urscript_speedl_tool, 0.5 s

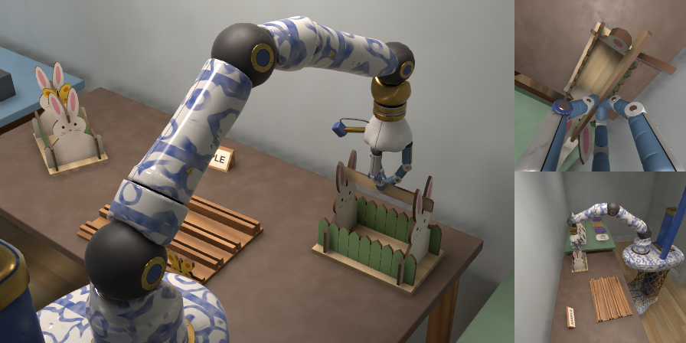R 214 783 1118, -1 100 -1, 60 1 80, 0, tips 0 -9 146, 4 5 145, -5 5 145. Base. Camera 1765, -2 56 83, 100 4 0

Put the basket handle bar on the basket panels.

speedl(in_tool([0.004, 0.001, 0.048, 0.00, 0.00, 0.00]), a=5)
rq_move(178)
set_thumb([0.000, 0.000, 0.000])
set_index([0.000, 0.000, 0.000])
set_middle([0.000, 0.000, 0.000])
set_base([0.000, 0.000, 0.000])
